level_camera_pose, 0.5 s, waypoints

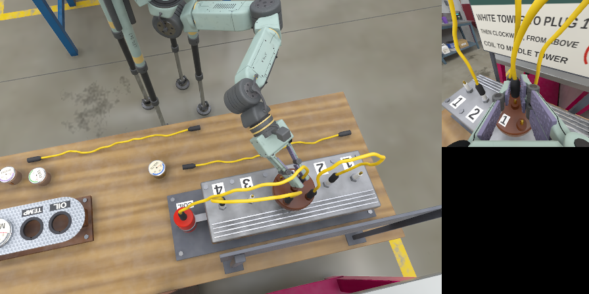R 187 739 224, 58 42 -70, -77 0 -63, 17. Base. Camera 1022, -1 92 38, 100 1 0
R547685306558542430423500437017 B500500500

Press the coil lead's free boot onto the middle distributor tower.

R547689306558542430423500437000
